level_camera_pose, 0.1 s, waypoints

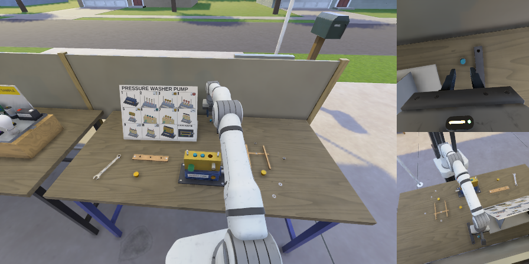R 86 632 859, 3 98 19, 99 0 -12, 34. Base. Camera 703, 0 67 74, 100 0 0
R521658465503598519599500488034 B500500500

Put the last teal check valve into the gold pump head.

R522665470502598520600500493034
